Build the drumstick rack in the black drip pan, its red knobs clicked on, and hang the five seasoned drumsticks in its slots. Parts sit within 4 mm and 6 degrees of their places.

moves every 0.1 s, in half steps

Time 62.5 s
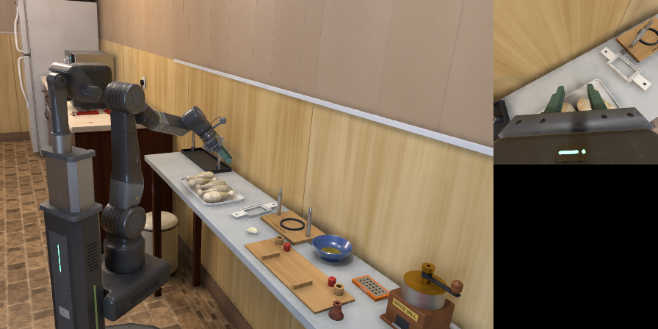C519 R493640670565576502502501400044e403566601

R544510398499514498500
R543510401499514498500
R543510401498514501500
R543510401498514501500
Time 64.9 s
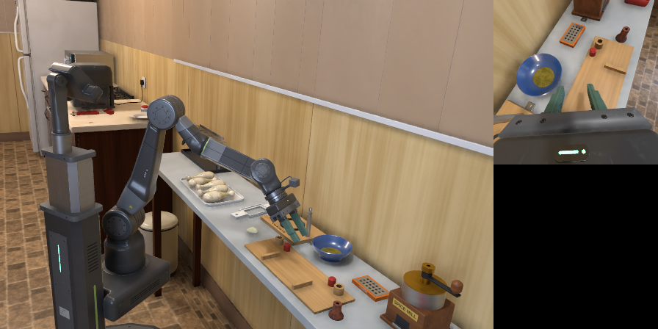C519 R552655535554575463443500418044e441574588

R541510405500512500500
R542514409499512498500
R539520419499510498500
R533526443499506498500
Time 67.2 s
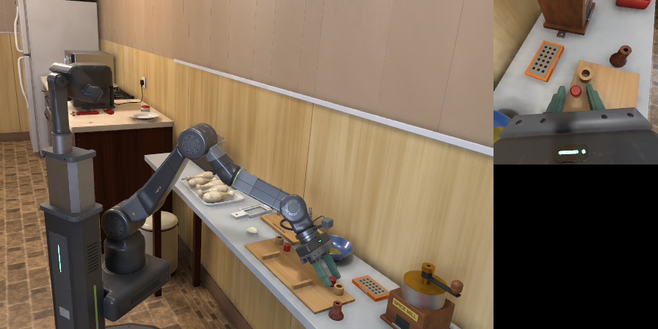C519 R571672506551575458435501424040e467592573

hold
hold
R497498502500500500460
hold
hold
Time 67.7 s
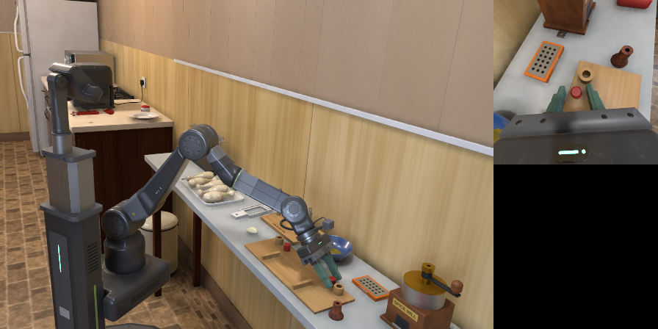C519 R571672506551575458435501424040e468593573

hold
hold
hold
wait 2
R498474501
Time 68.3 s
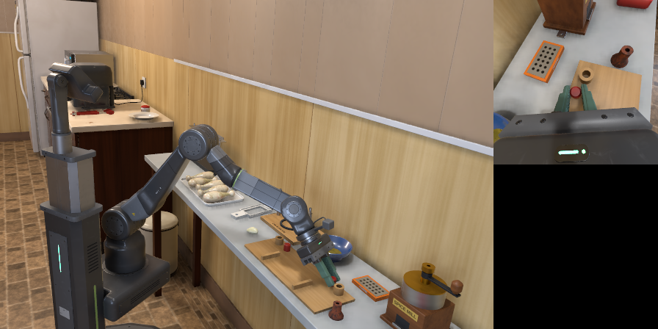C519 R571672506551575458435501424021e468593573

R496452508
R486444535500494500500
R476450565500488500500
R466462585500484500500
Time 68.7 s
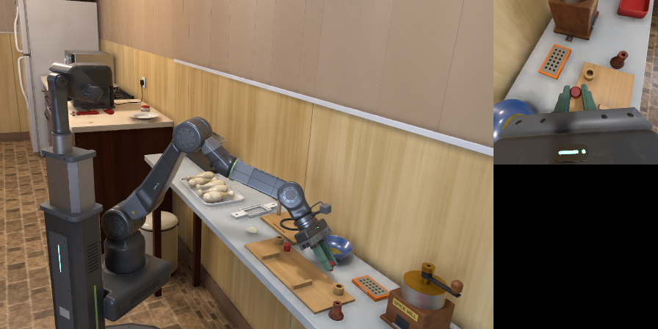C519 R569662514552575460439501421021e461586577

R462476596500482500500
R461484601500480500500
R461484601500480500500
R461484601501482502500
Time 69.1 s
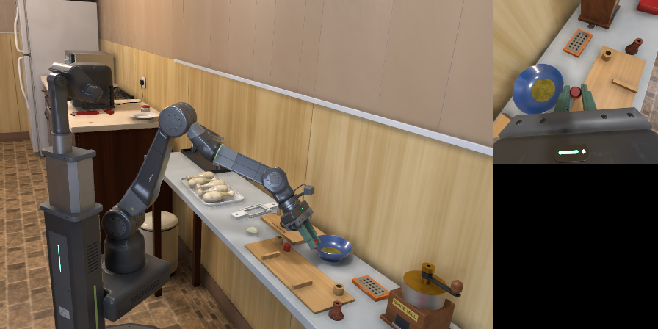C519 R560657535558575468451500413021e448577586

R461482601501482502500
R461482601500480500500
R460482600500480500500
R460484600501482502500
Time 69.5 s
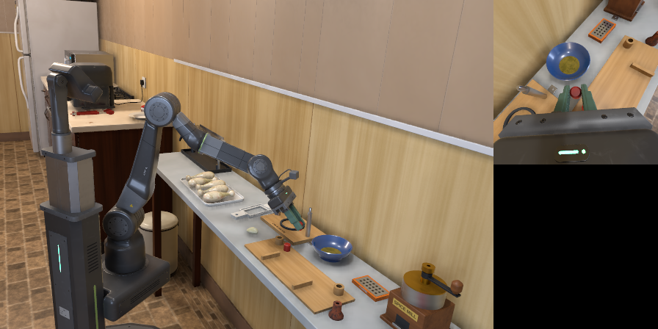C519 R552653558562575476464500407021e434572593

R461484601501482502500
R461484601500480500500
R461482601500480500500
R460482600502480499500
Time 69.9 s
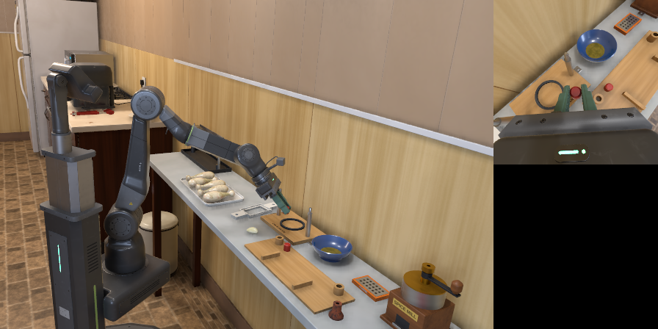C519 R543650580564575485478500402021e422568598

R460484600502480499500
R459484603501480502500
R459482603501480502500
R460482600500480500500
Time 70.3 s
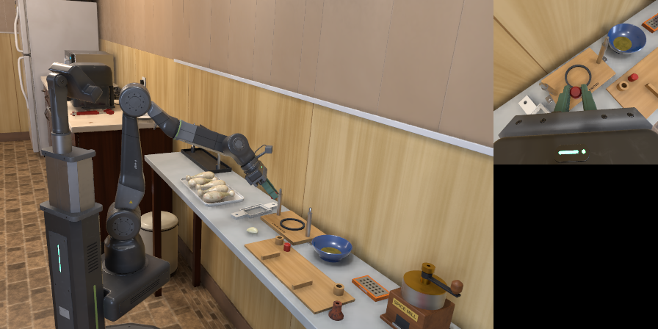C519 R534646603566575495493500400021e411567599

R461482601500482500500
R459484603500482500500
R461482601500480500500
R461482601501480502500
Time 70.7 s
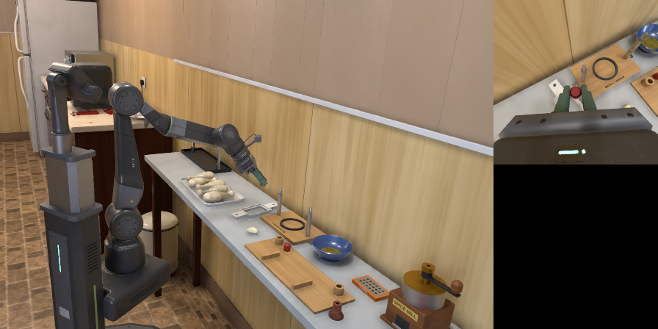C519 R525643625566575504507499400021e404566598

R461482601501480502500
R459482603502480499500
R459484603502480499500
R461484601501480502500
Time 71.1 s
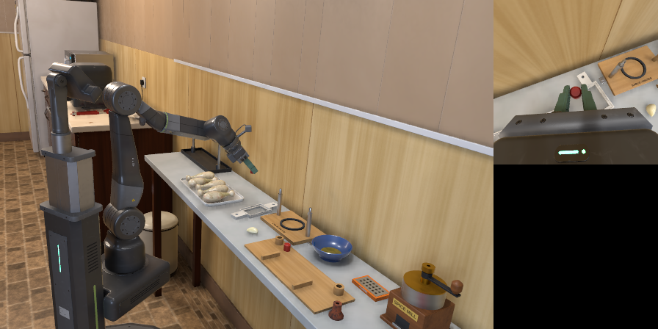C519 R516639648565575514522500402021e402566597

R461484601501480502500
R459484603500480500500
R458482601500480500500
R460482600500480500500
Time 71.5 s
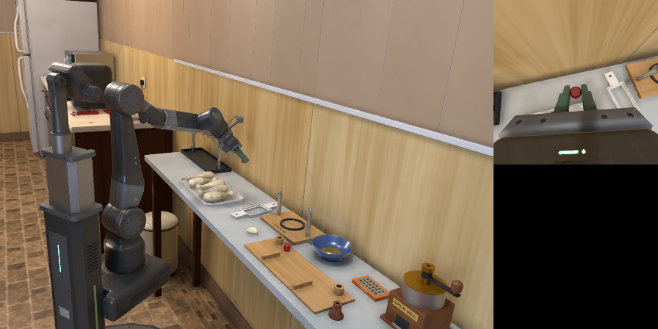C519 R507635670562575523536500407021e403566600

R460482600500480500500
R459482603503480500500
R458484601503482500500
R460484600500482500500
